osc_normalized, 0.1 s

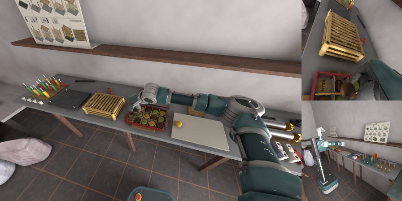R 504 161 63, 2 4 -100, 56 83 5, 17, tips 15 25 124, 15 68 125, 7 44 65, -10 42 58, -22 41 53. Base. Head 9 46. Camera 134 11 542, 69 10 -72, 15 -99 0

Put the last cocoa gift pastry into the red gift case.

[0.011, 0.040, -0.020, 0.000, 0.000, 0.000, 0.97, 0.000, 0.000, 0.000, 0.000, 0.000, 0.000, 0.000, 0.000, 0.000, 0.000, 0.000, 0.000, 0.000, 0.000, 0.000, 0.000, 0.000, 0.000, 0.000, 0.000]
